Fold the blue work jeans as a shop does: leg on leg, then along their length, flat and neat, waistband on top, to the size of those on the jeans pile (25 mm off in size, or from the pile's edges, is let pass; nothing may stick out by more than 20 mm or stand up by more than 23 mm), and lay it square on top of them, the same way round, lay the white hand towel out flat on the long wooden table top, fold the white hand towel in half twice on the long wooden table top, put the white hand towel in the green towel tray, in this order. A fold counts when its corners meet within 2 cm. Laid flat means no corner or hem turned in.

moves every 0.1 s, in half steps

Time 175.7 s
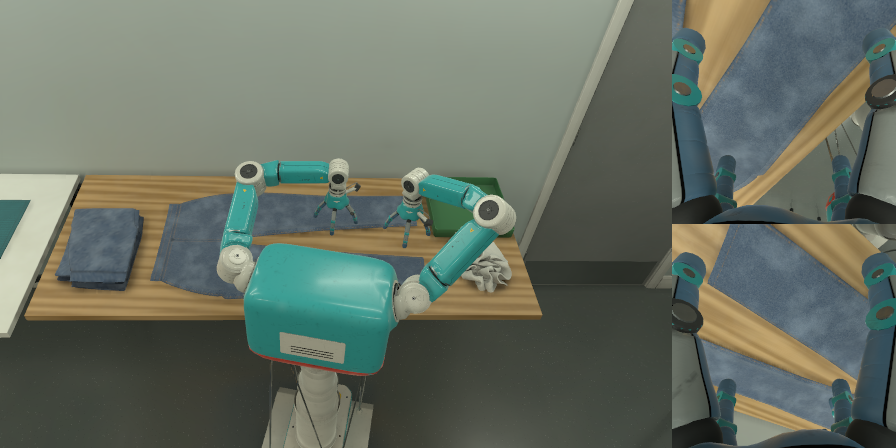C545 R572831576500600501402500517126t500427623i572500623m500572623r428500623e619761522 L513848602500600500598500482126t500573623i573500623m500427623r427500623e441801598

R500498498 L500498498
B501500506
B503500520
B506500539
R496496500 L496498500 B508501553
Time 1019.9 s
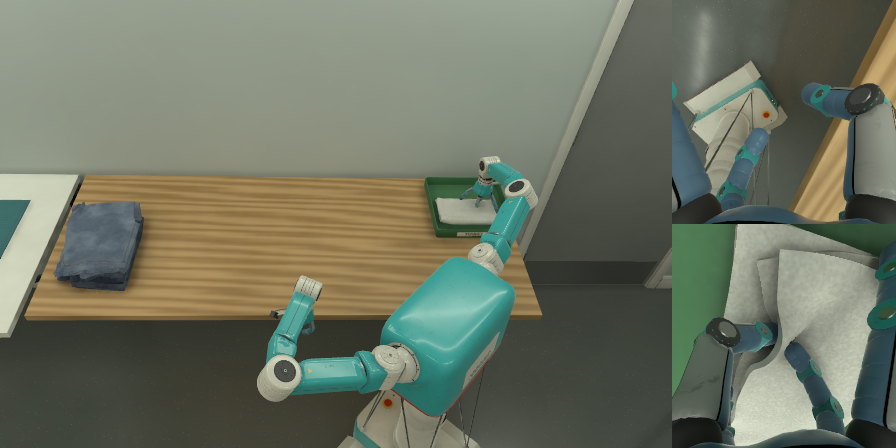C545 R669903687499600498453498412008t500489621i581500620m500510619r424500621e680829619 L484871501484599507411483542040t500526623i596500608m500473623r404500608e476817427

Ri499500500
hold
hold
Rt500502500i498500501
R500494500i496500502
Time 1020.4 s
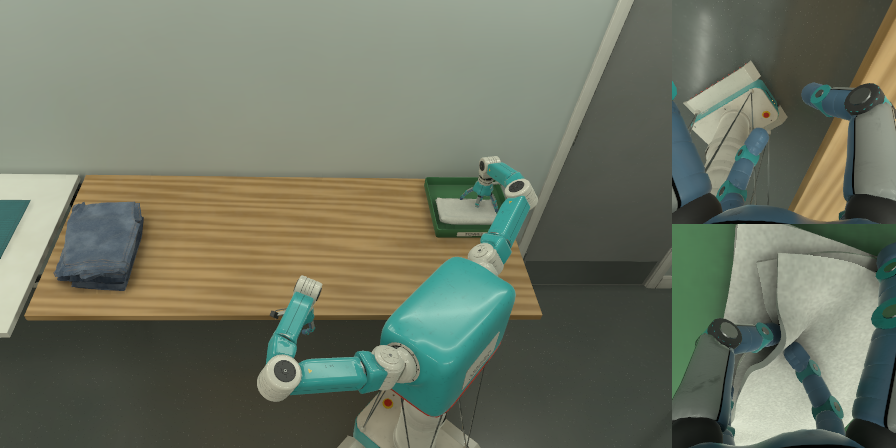C545 R669903687499600498453498412006t500489621i580500620m500509619r424500621e680829619 L484871501484599507411483542040t500526623i596500608m500473623r404500608e476817427

R500490500
R500488502t500502499m500497499
R502488502t500502499
R500488504i499500500
R501492506t500502499
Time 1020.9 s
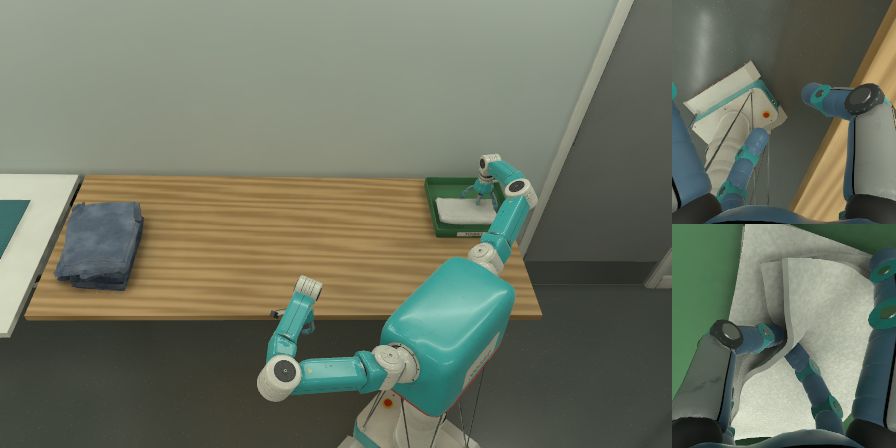C545 R669900688499600498453498412005t500490621i576500622m500509619r425500621e680828619 L484871501484599507411483542040t500526623i596500608m500473623r404500608e476817427

R499496506i499500500
R501496508m500497499
R501496510
R501496512
R501498512t500503499
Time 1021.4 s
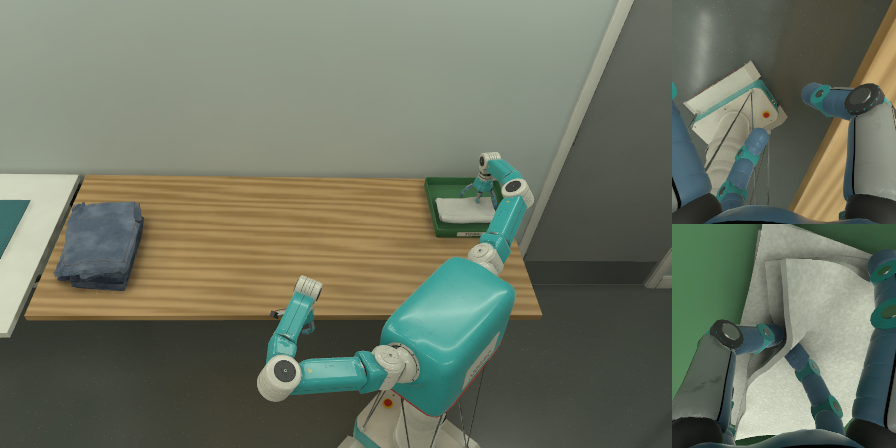C545 R669900690499600498453498412005t500490621i575500622m500509620r425500621e677830621 L484871501484599507411483542040t500526623i596500608m500473623r404500608e476817427

R501498510
R501498508
R503496506m500496499
R502498504
hold
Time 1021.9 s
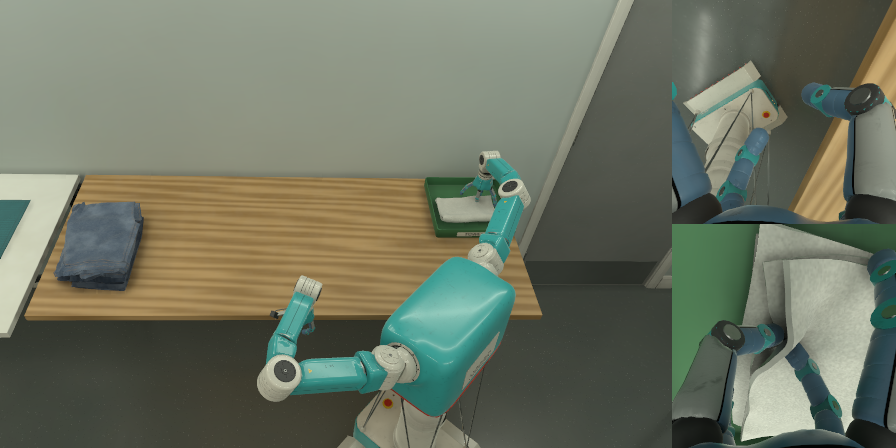C545 R669900692499600498453498412005t500491621i575500622m500509620r425500621e675832622 L484871501484599507411483542040t500526623i596500608m500473623r404500608e476817427

Rt500503499
Rm500495498
hold
Rt500504498
R500496500
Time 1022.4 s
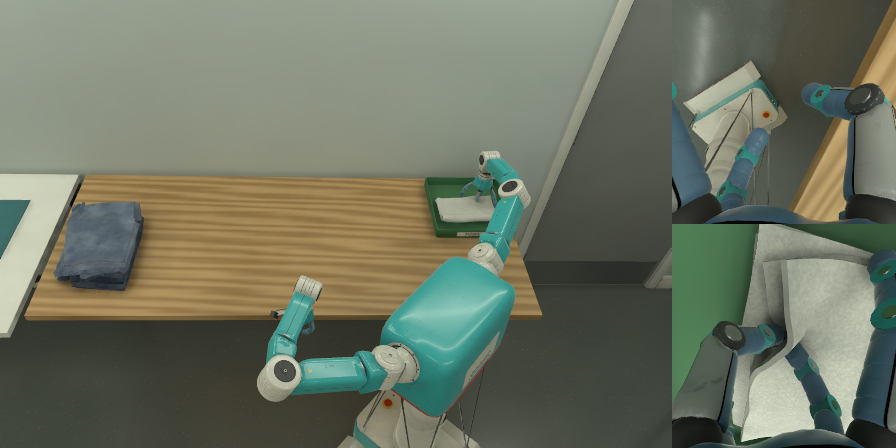C545 R669900692499600498453498412004t500491622i575500622m500508621r425500621e675832622 L484871501484599507411483542040t500526623i596500608m500473623r404500608e476817427

R500494500
R502492498
R502488496
R502484496
R500482496
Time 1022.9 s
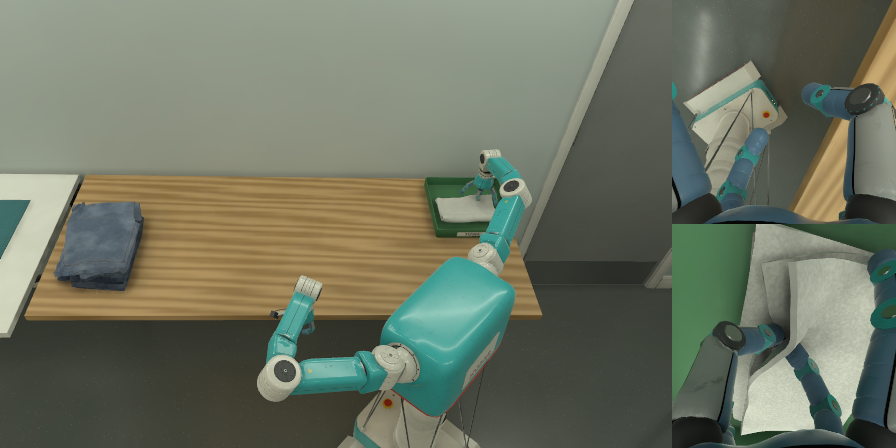C545 R669897692499600498453498412004t500491622i575500622m500508621r425500621e676831622 L484871501484599507411483542040t500526623i596500608m500473623r404500608e476817427

R500480496
R502480498
R502482500
R502484502
R500486504
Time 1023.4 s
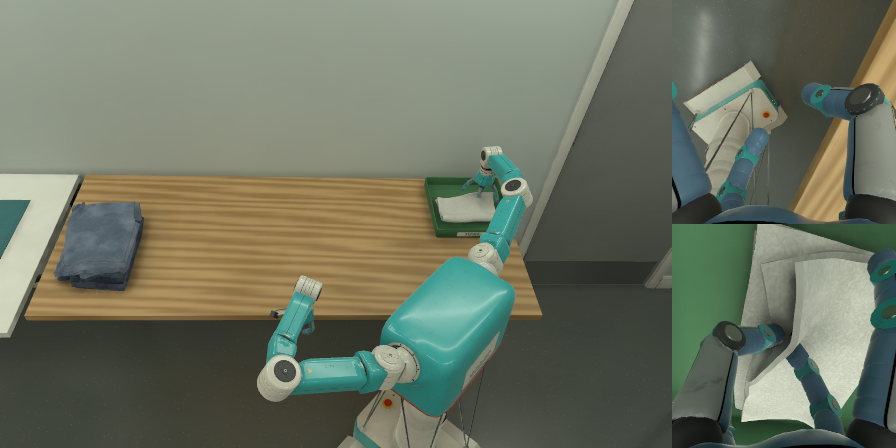C545 R669893692499600498453498412004t500491622i575500622m500508621r425500621e676829621 L484871501484599507411483542040t500526623i596500608m500473623r404500608e476817427

R501488506
R503490508
R503492506
R502494504
hold
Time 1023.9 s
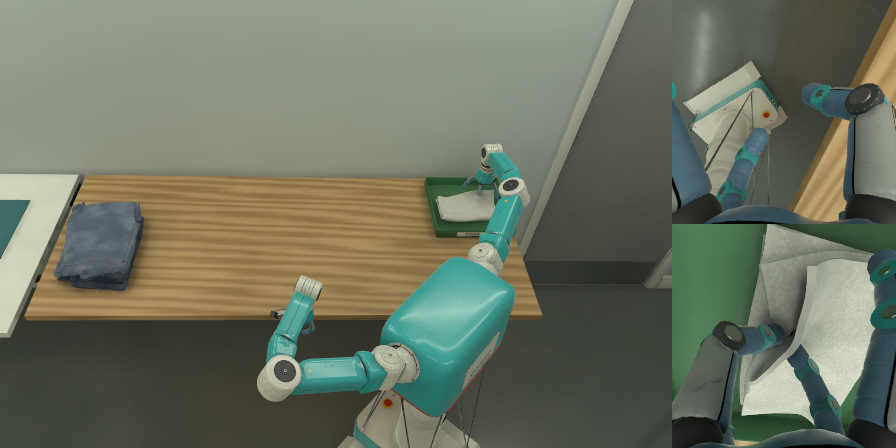C545 R670892693499600498453498412004t500491622i575500622m500508621r425500621e675830622 L484871501484599507411483542040t500526623i596500608m500473623r404500608e476817427

hold
hold
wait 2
R500500500
R500502502
R500508504
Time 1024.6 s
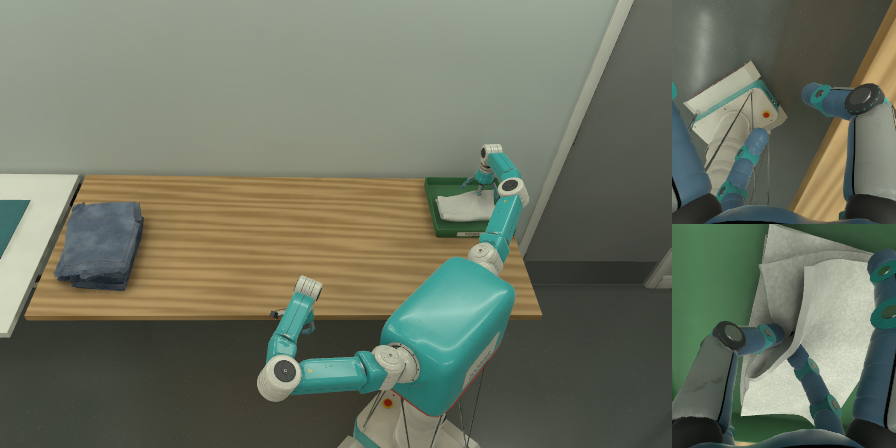C545 R669892694499600498453498412004t500491622i575500622m500508621r425500621e674830622 L484871501484599507411483542040t500526623i596500608m500473623r404500608e476817427

R502510504
R502514504
R500516504
R500520504
R500520504
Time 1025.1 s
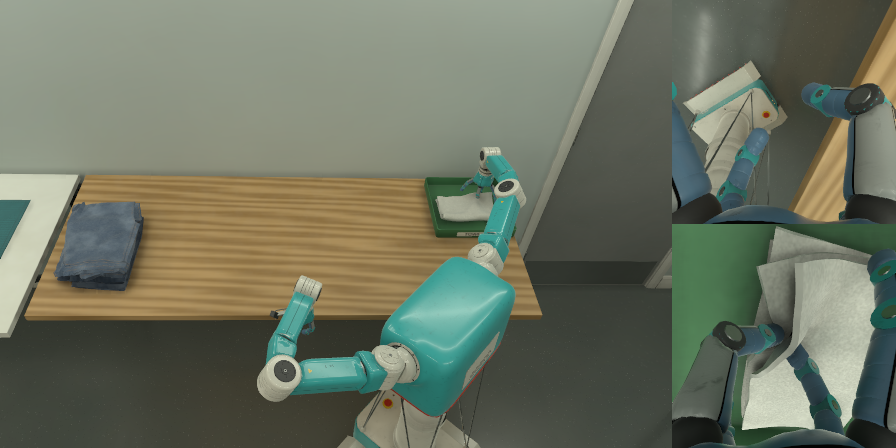C545 R669897695499600498453498412004t500491622i575500622m500508621r425500621e672833624 L484871501484599507411483542040t500526623i596500608m500473623r404500608e476817427

R502518504
R502516504
R500514502
R500510500
R500506500
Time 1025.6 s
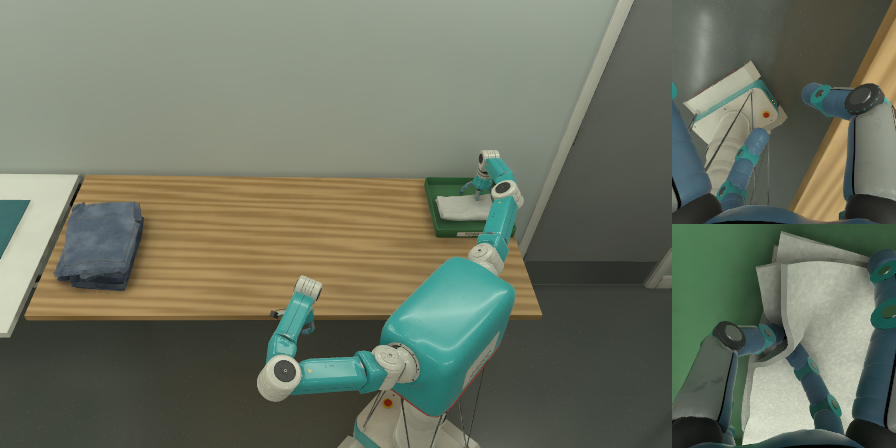C545 R670902696499600498453498412004t500491622i575500622m500508621r425500621e671836625 L484871501484599507411483542040t500526623i596500608m500473623r404500608e476817427

R502504500
R502502502t500502499i505500498m500498499r495500498
R503498506t500496501i514500492m500504501r489500494
R505498508t500490501i516500491m500511502r485500491
R505498506t500493501i514500491m500509502
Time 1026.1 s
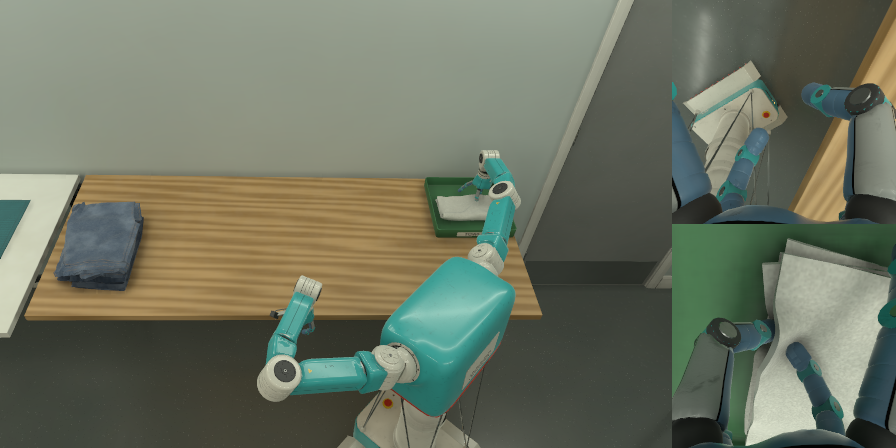C545 R670902697499600498453498412012t500487622i587500616m500511621r415500617e669838626 L484871501484599507411483542040t500526623i596500608m500473623r404500608e476817427

R503498506t500490501i510500492m500515502r491500494
R505496506t500496501m500511502r494500495
R505498506t500493500m500515501r495500496
R505498506i502500498m500512501
R502498504
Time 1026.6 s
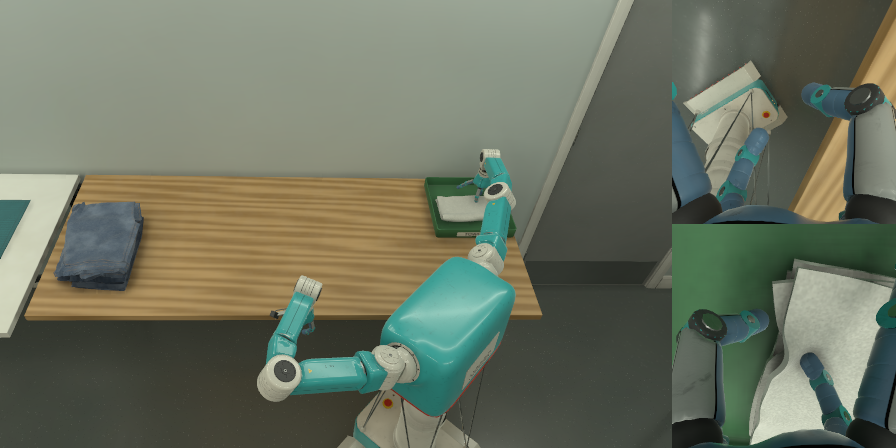C545 R671902699499600498453498412041t500475623i594500611m500529623r405500609e665841628 L484871501484599507411483542040t500526623i596500608m500473623r404500608e476817427

Ri502500498r499500499
Rm500503500
Rm500501500
Ri502500498m500499500
hold
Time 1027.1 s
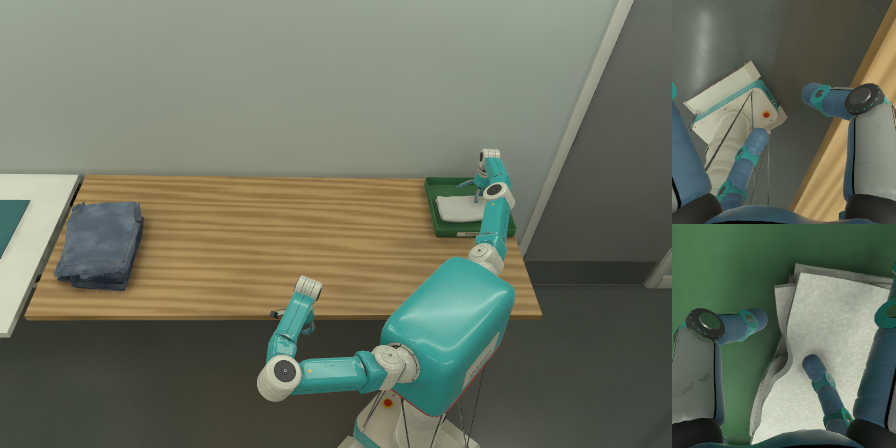C545 R671903699499600498453498412043t500475623i592500612m500531623r404500608e665841628 L484871501484599507411483542040t500526623i596500608m500473623r404500608e476817427

Rm500498500
R502496500i502500498m500497500
R502492502m500497500
R500488502i502500498m500497500
R500484502m500497500
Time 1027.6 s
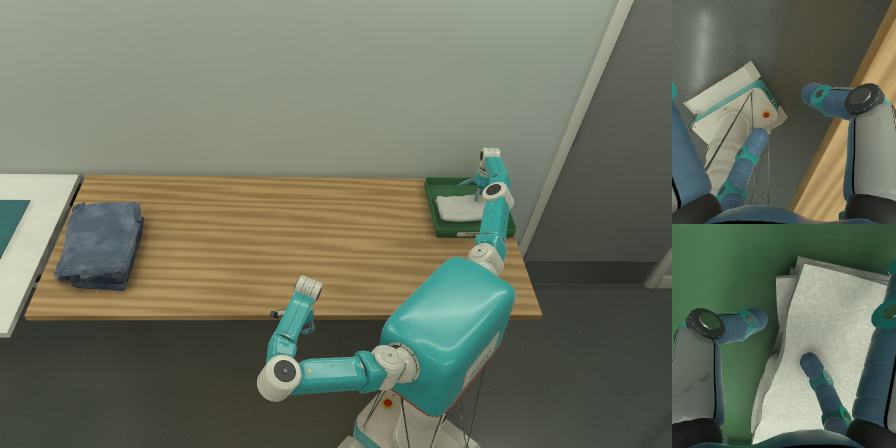C545 R671901699499600498453498412040t500475623i591500613m500527623r404500608e664841628 L484871501484599507411483542040t500526623i596500608m500473623r404500608e476817427

R502482502
R502482502
R502482502
R502484502
R502488500
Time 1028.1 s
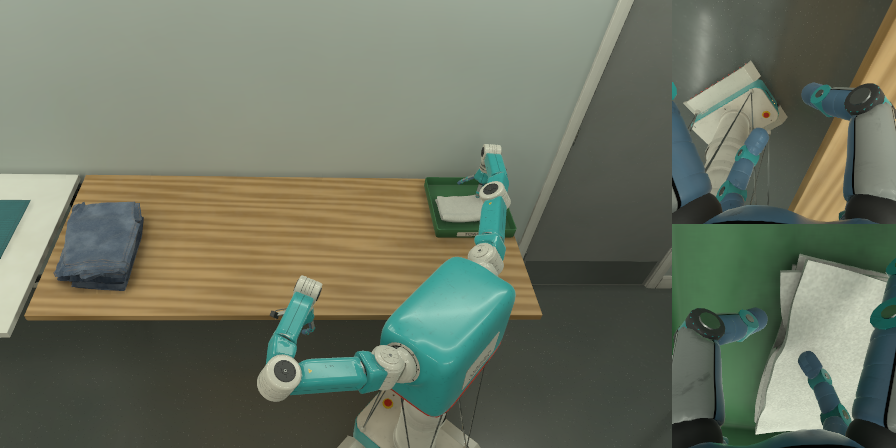C545 R671897700499600498453498412038t500475623i590500614m500526623r404500608e661841629 L484871501484599507411483542040t500526623i596500608m500473623r404500608e476817427

R502492500
hold
hold
R498496500502500498500
R496496498504502498500
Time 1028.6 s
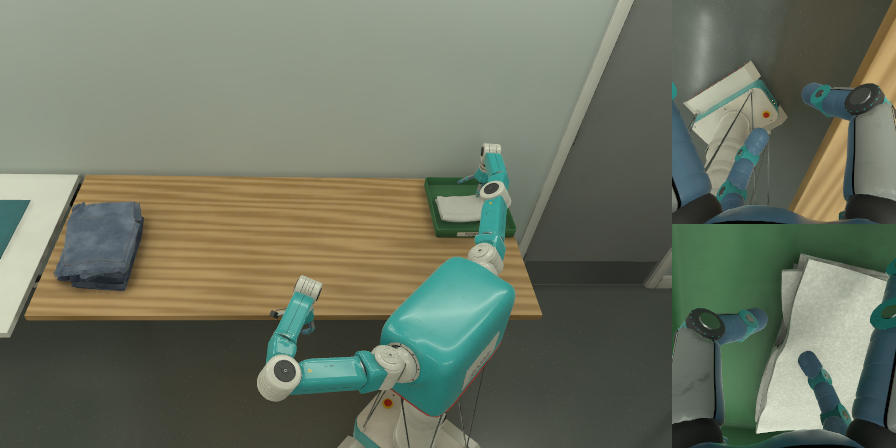C545 R671897700500600499453499412038t500475623i590500614m500526623r404500608e662840629 L484871501484599507411483542040t500526623i596500608m500473623r404500608e476817427

R494494499508506495500
R490494497510508495500
R488494497511508493500
R488496497515510492500
R490496499515510492500
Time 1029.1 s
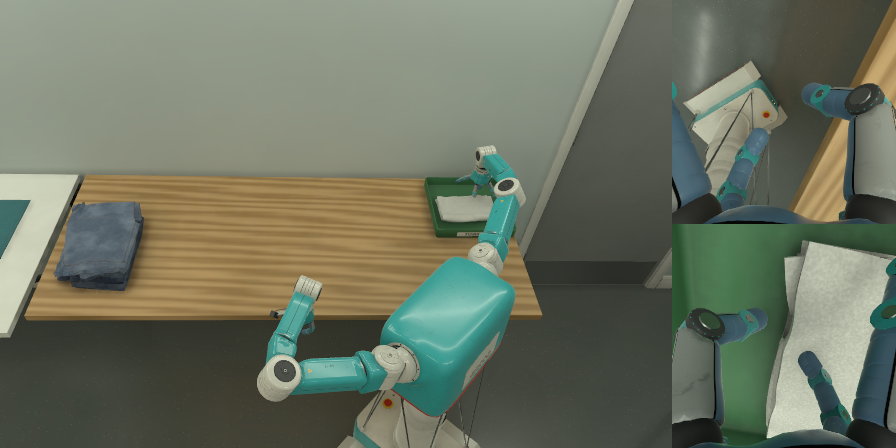C545 R668896700507599509447511416038t500475623i590500614m500526623r404500608e672832624 L484871501484599507411483542040t500526623i596500608m500473623r404500608e476817427

R494496499515510492500
R496498500511508493500
R500502500510506495500
R502506502
R506510501
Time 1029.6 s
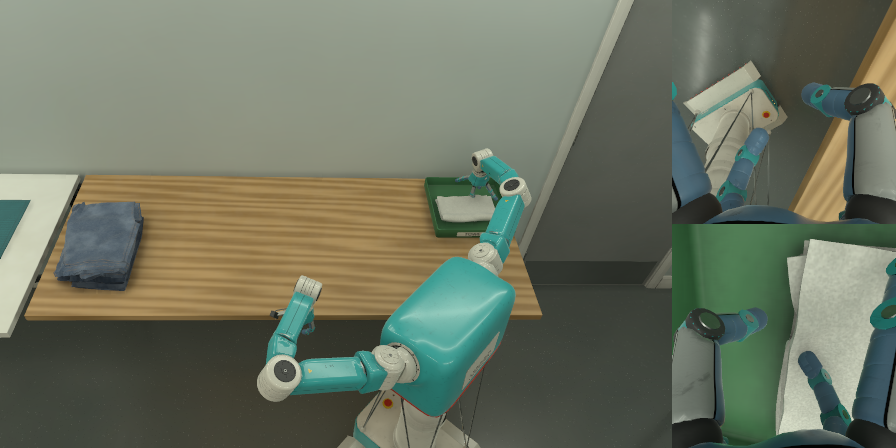C545 R668896700512598517443521421038t500475623i590500614m500526623r404500608e675829621 L484871501484599507411483542040t500526623i596500608m500473623r404500608e476817427

R508512503
R510512503
R510510503
R510506503
R510504503
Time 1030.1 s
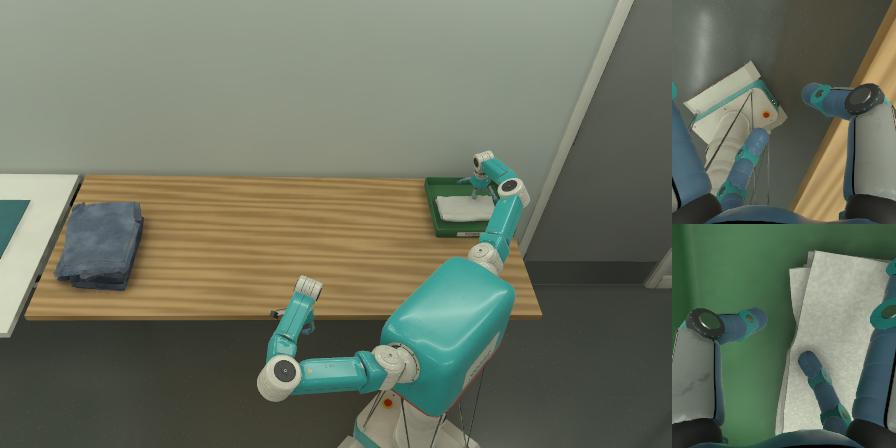C545 R670900702512598517443521421038t500475623i590500614m500526623r404500608e674831622 L484871501484599507411483542040t500526623i596500608m500473623r404500608e476817427

R512502503
R512502503
R510502503
R510500501
R508500501
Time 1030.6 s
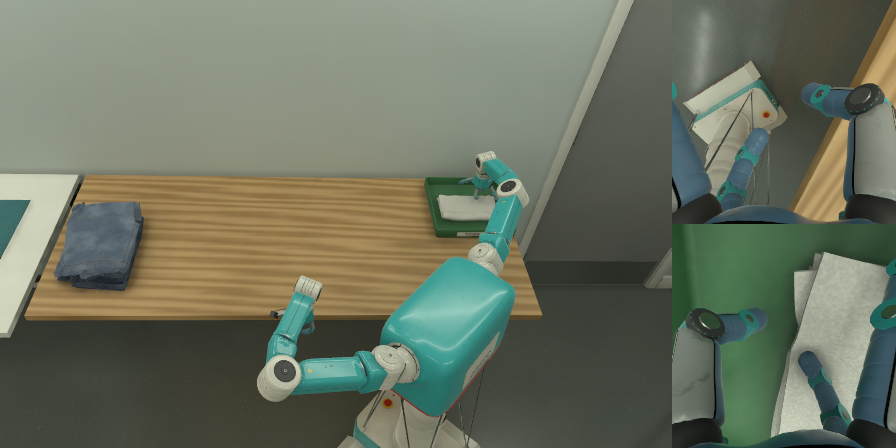C545 R673901702512598517443521421038t500475623i590500614m500526623r404500608e674832623 L484871501484599507411483542040t500526623i596500608m500473623r404500608e476817427

hold
R504500500
R502498500500500498500
R502498500
hold
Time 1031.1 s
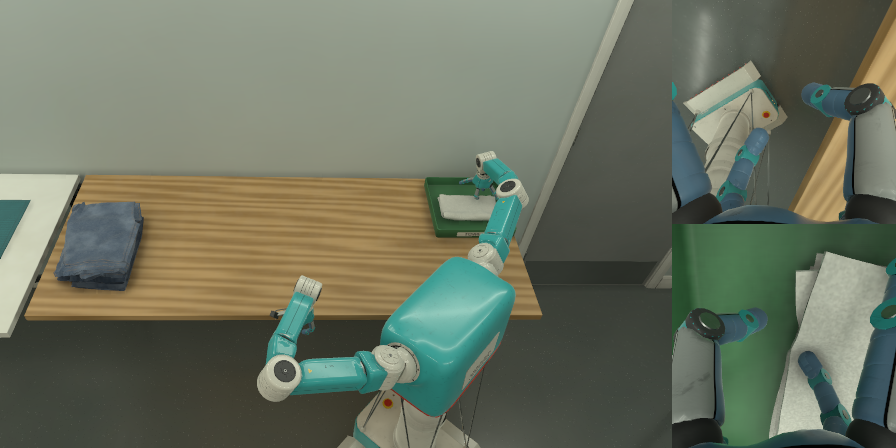C545 R673901702513598517443521421038t500475623i590500614m500526623r404500608e674832623 L484871501484599507411483542040t500526623i596500608m500473623r404500608e476817427

hold
R502496500m500500501
R502492500
R502486500
R502482500
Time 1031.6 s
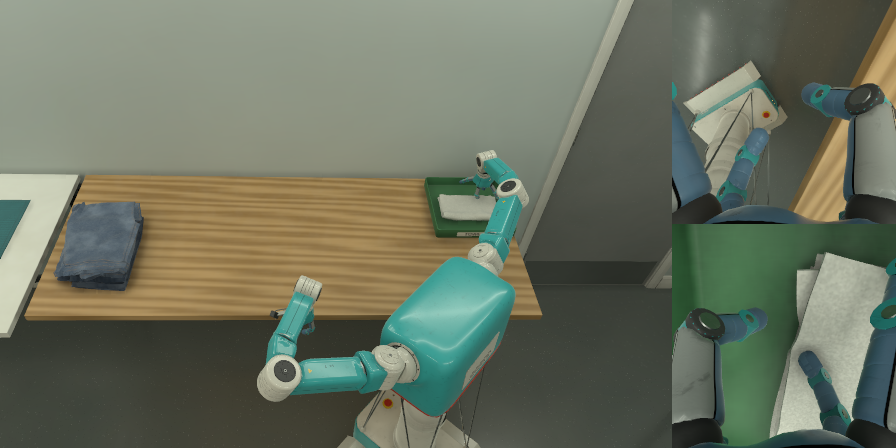C545 R674899702513598517443521421038t500475623i590500614m500526624r404500608e674832623 L484871501484599507411483542040t500526623i596500608m500473623r404500608e476817427

R502482500500502502500
R504486500500506502500m500500499
R508488499500506500500
R510490501500506500500
R512492501502506500500
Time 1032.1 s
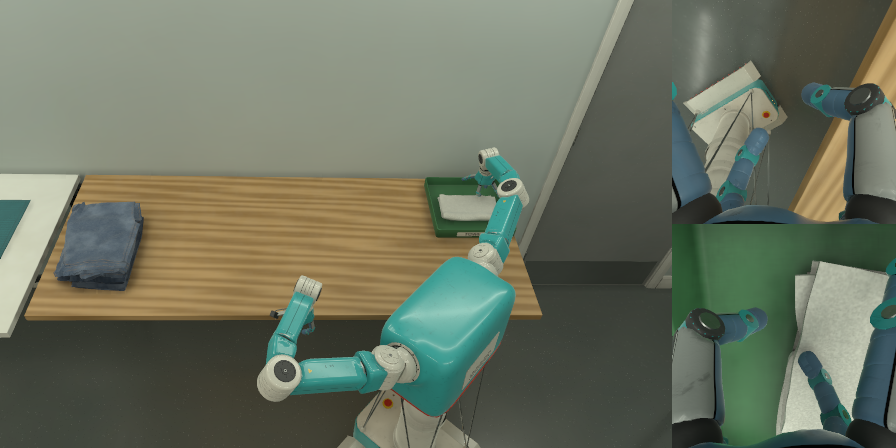C545 R675896703513598516439521423038t500475623i590500614m500526623r404500608e674831623 L484871501484599507411483542040t500526623i596500608m500473623r404500608e476817427

R510496501500506500500
R510496499
R506498499500502500500
hold
hold
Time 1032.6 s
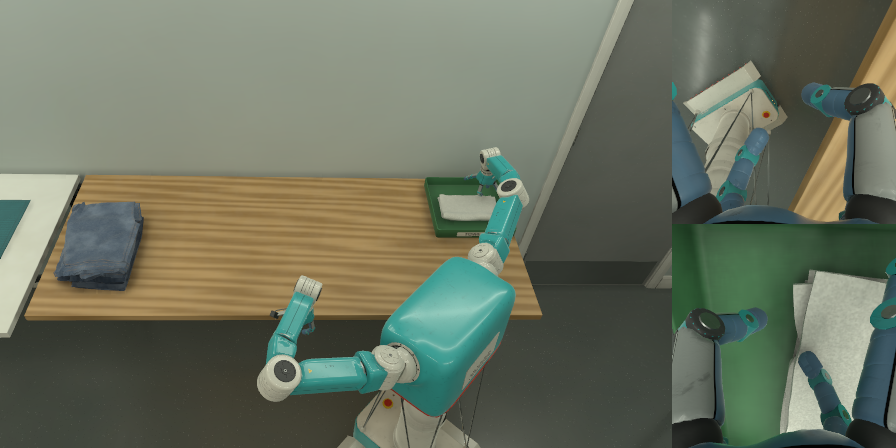C545 R677896703513598516437521425038t500475623i590500614m500526623r404500608e674831623 L484871501484599507411483542040t500526623i596500608m500473623r404500608e476817427

hold
R500498498t500508500i506500495m500492500
R498498496t500503500m500498500
R498498496t500505498i504500497m500492497r502500502
R497498494502500500500t500505500i503500497m500495500r499500500
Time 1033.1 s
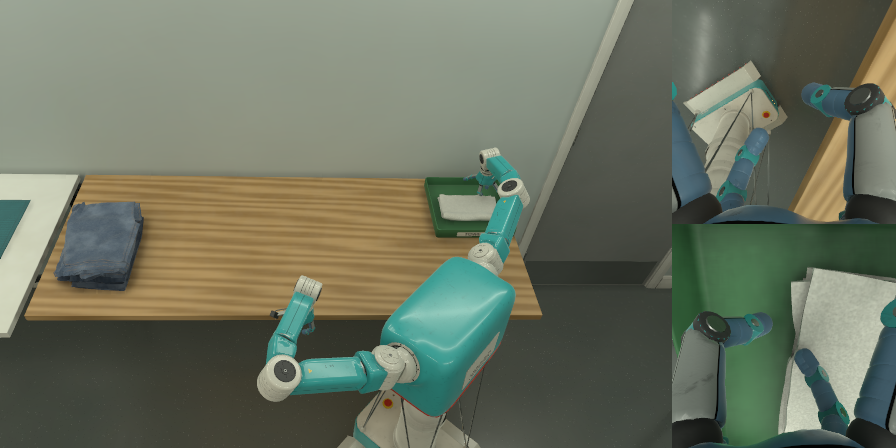C545 R676896702513598516437521425027t500480622i595500610m500520622r404500609e674831622 L484871501484599507411483542040t500526623i596500608m500473623r404500608e476817427

R495500492t500504501m500497501
R493500491m500498501
R493500493t500501500m500498500
R497500494502500500500t500504498i499500501m500494498r501500500
R500500496t500502500i501500500m500497500r499500499
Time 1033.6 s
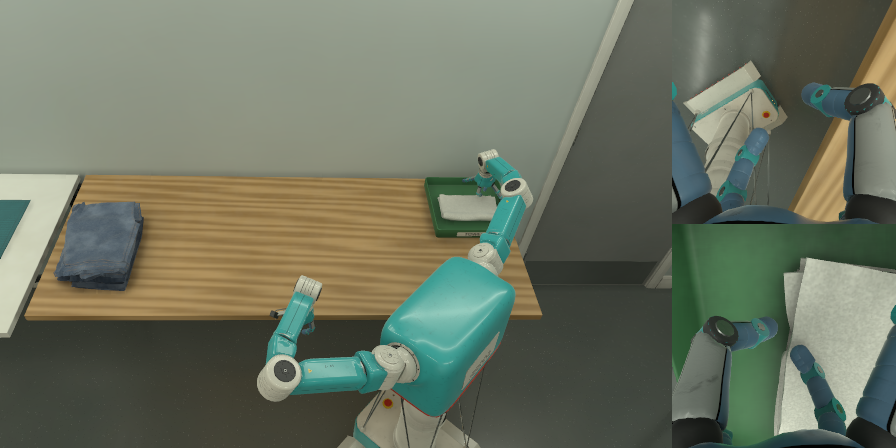C545 R675897700514597517437522425017t500485622i596500609m500515622r406500610e677830621 L484871501484599507411483542040t500526623i596500608m500473623r404500608e476817427

R500502498t500503499i499500501m500497499r499500499
R500504500t500505498i496500503m500493497r501500500
Rt500501500i499500500m500499500r498500498
R502502500t500503499i501500499m500495498r499500499
R502504498t500497502i505500496m500504502r496500496
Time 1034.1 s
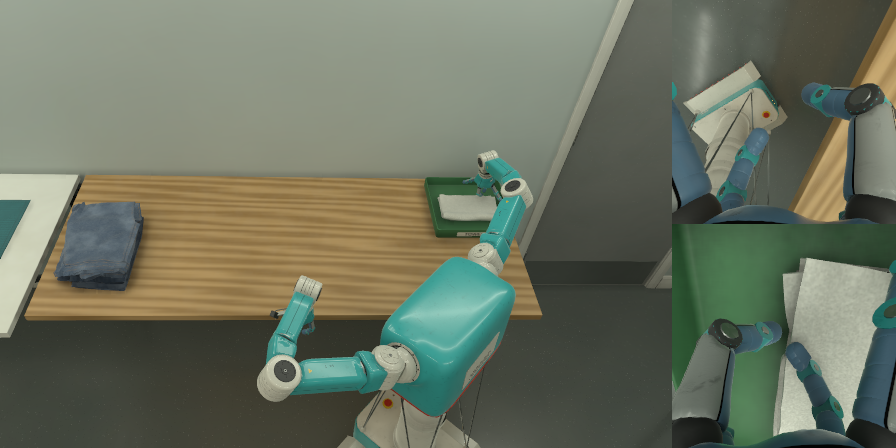C545 R675898701514597518437522425009t500489622i592500612m500511621r408500612e677830621 L484871501484599507411483542040t500526623i596500608m500473623r404500608e476817427

R500504498r498500498
R500504500i503500497m500504502
R502504500i502500498r496500496
R502506498i502500498
R500506498
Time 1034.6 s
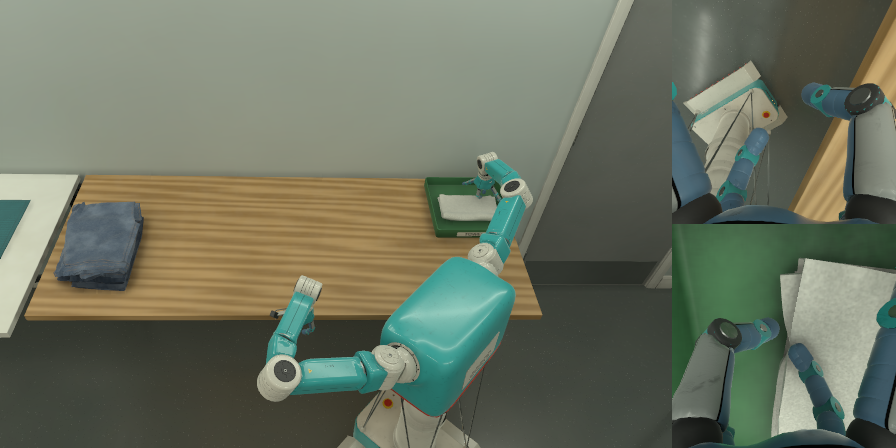C545 R675900700514597517437522425015t500486623i594500611m500514623r408500612e677830621 L484871501484599507411483542040t500526623i596500608m500473623r404500608e476817427

R500504500
R502504500i503500497
hold
R502502498
Ri502500498
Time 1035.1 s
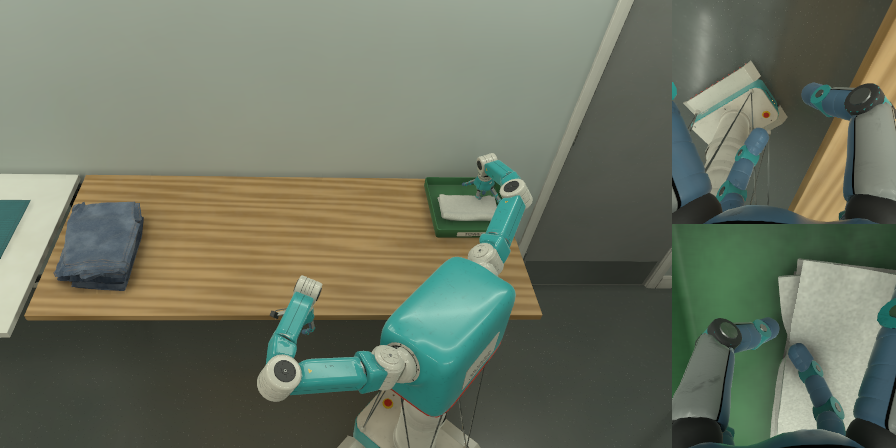C545 R675902700514597517437522425015t500486623i594500610m500514623r408500612e676831621 L484871501484599507411483542040t500526623i596500608m500473623r404500608e476817427

hold
Rm500501501
hold
hold
R500498500m500502501
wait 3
R500498496
R497500494
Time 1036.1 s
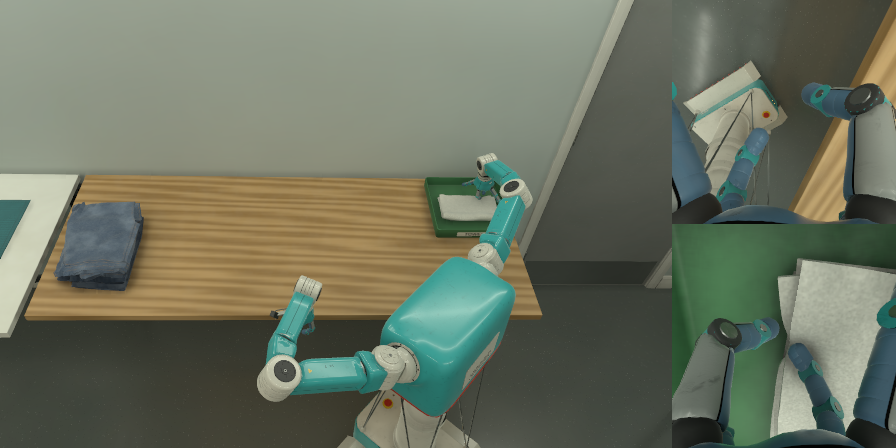C545 R675902700514597517437522425015t500486623i594500611m500514623r408500612e677831621 L484871501484599507411483542040t500526623i596500608m500473623r404500608e476817427

R497498494
R495498492
R495498488m500503501
R495498488
R495498490
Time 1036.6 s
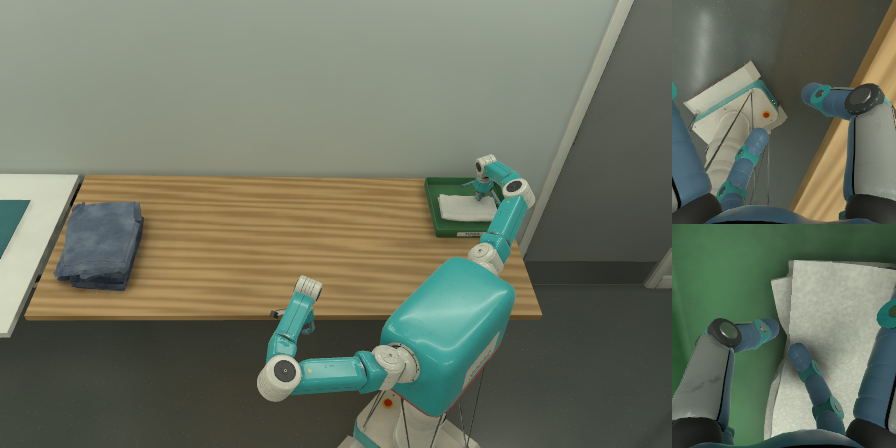C545 R673902698514597517437522425015t500486623i594500611m500514623r408500612e678829620 L484871501484599507411483542040t500526623i596500608m500473623r404500608e476817427

R495498490
R495498488
R493500489m500503501
R495498490
R497498492
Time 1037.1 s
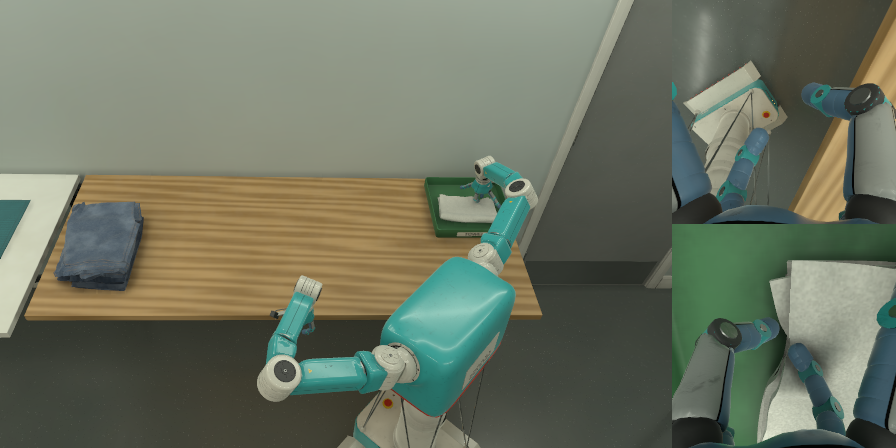C545 R672902695514597518437522425015t500486623i594500611m500514623r408500612e680828618 L484871501484599507411483542040t500526623i596500608m500473623r404500608e476817427

R497498494
R497498494
hold
Rm500504502
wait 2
Rm500503501
R502500500
R506500499
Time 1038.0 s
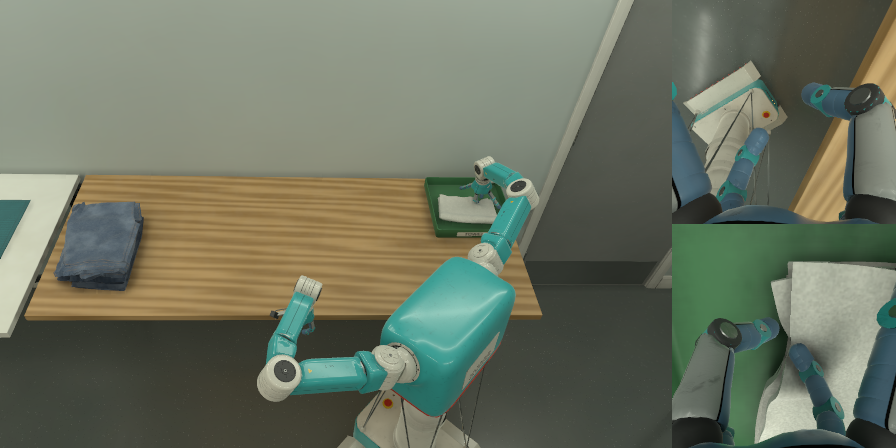C545 R671902695514597518437522425016t500486623i594500611m500515624r408500612e681827618 L484871501484599507411483542040t500526623i596500608m500473623r404500608e476817427

R510498499
R512498501
R512498501
R510500501m500501500
R510500501
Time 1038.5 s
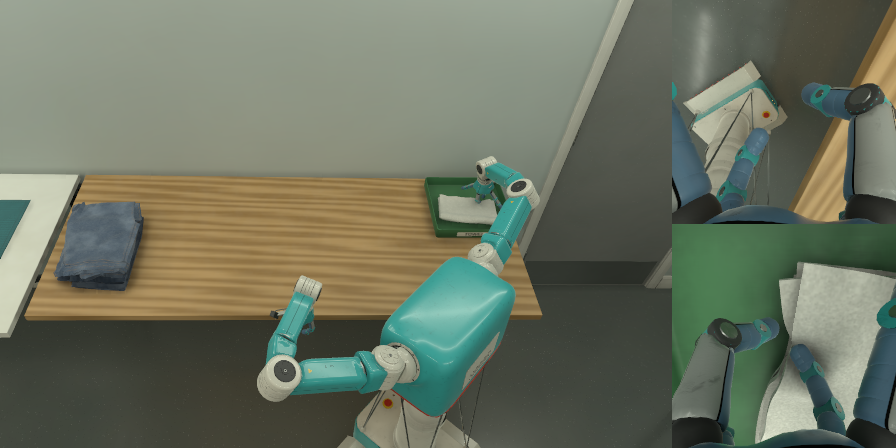C545 R673902695514597517437522425017t500486623i594500611m500516624r408500612e681827618 L484871501484599507411483542040t500526623i596500608m500473623r404500608e476817427

R508500499
Rm500501500
R504498500m500500501
R502498500m500500501
hold
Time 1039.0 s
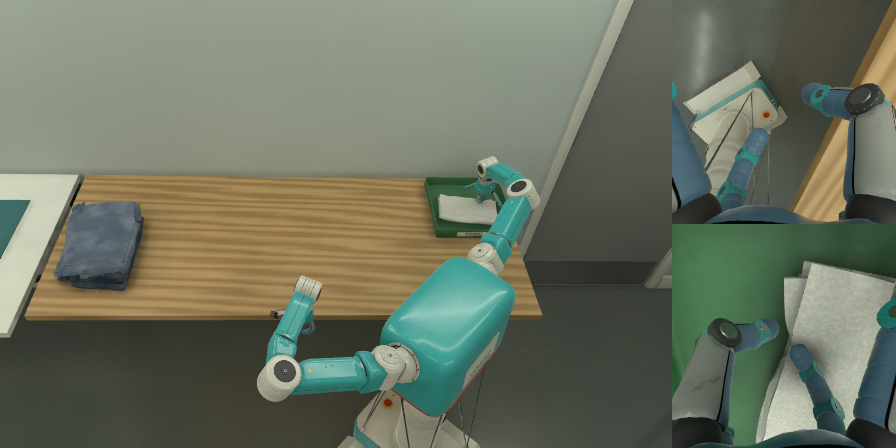C545 R675902695514597517437522425016t500486623i594500611m500515623r408500612e681827618 L484871501484599507411483542040t500526623i596500608m500473623r404500608e476817427

hold
R500496500
R500492500500502500500m500501500
R500488500498504500500
R500486500498506500500t500496500m500504500
R498482500498508502500t500488500m500513500
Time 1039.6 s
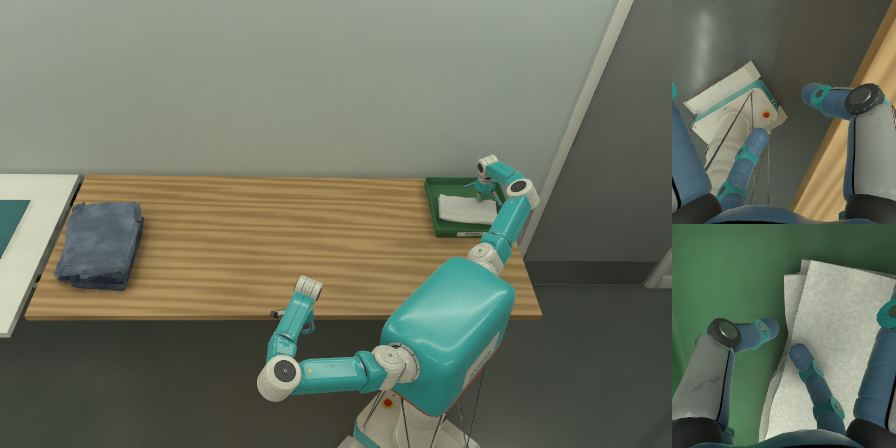C545 R674900695514598516435521427018t500485623i594500611m500516623r408500612e681827618 L484871501484599507411483542040t500526623i596500608m500473623r404500608e476817427

R498482500498510502500t500483500m500517500
R498486500498514504500i503500497
R500492500496516504500m500508500
R500494500495522507500
R500496500495528509500
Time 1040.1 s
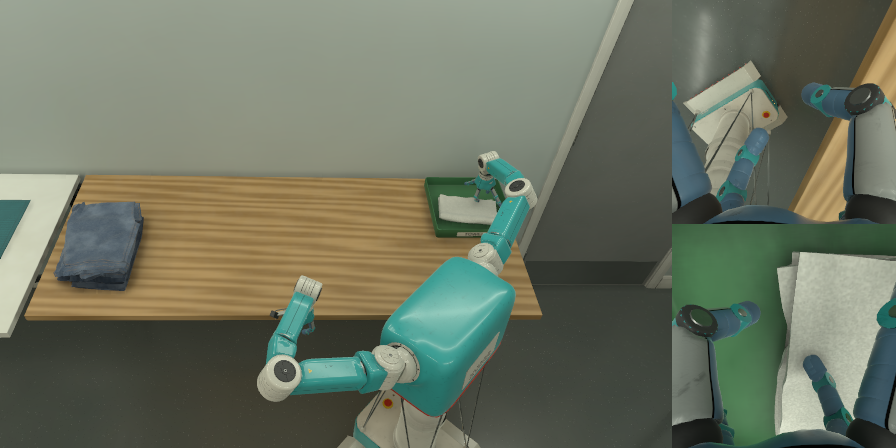C545 R674897695512599511425516436051t500468623i594500611m500532623r408500612e679828619 L484871501484599507411483542040t500526623i596500608m500473623r404500608e476817427

R500498500495530511500
R498498498495530511500r498500498
R498498498495530511500
R500498500497530510500e487502509
R500500500497530510500r498500498
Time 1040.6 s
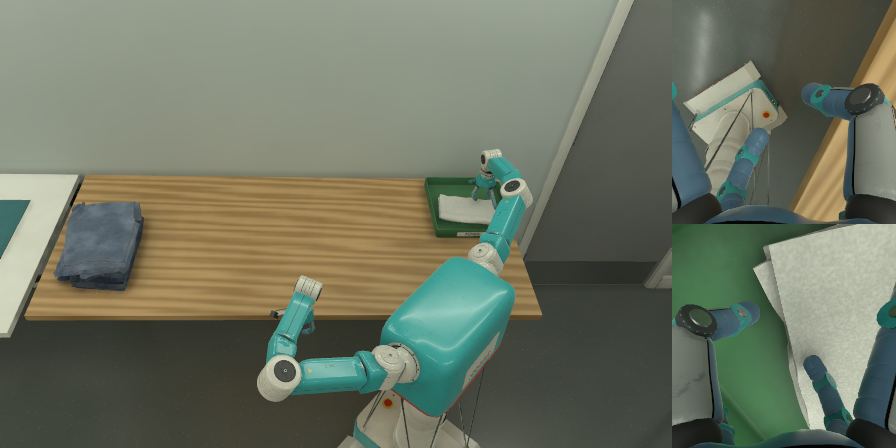C545 R673898695504600504409506459051t500468623i594500611m500532623r409500613e676830621 L484871501484599507411483542040t500526623i596500608m500473623r404500608e476817427

R500498500495532511500
R500500498495532511500
R500500498495530511500r496500497
R502500498495526511500
R500502500497522508500
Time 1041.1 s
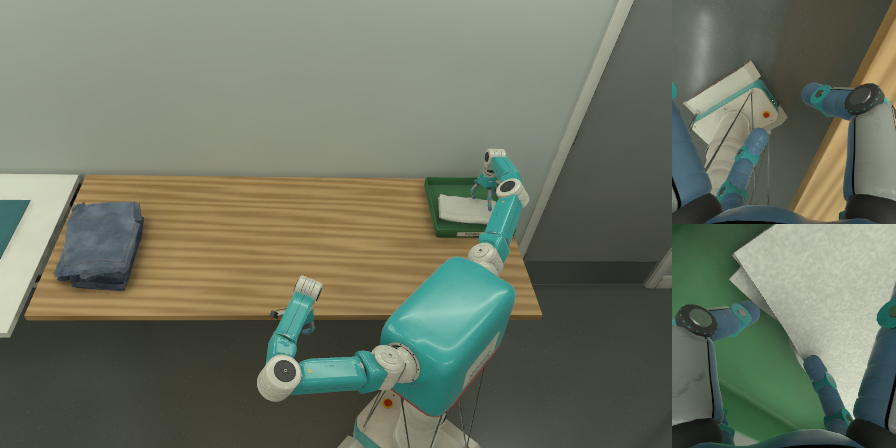C545 R673898694495600500401495486051t500468623i594500611m500532623r408500612e674832623 L484871501484599507411483542040t500526623i596500608m500473623r404500608e476817427

R500506500498514504500r497500497
R502508498r497500497
R502508498r497500497
R502508500
R500506500
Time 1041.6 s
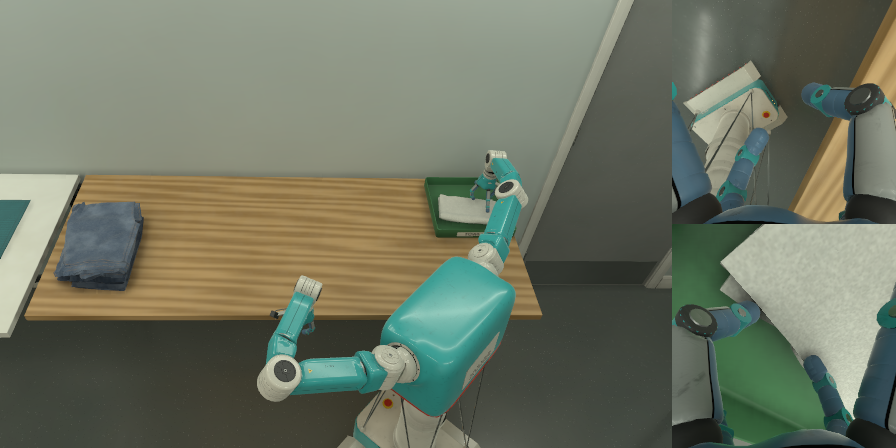C545 R673901694493600499401493492051t500468623i594500611m500532623r407500611e673834624 L484871501484599507411483542040t500526623i596500608m500473623r404500608e476817427

R500502500
hold
hold
R502500500
hold
R500500500
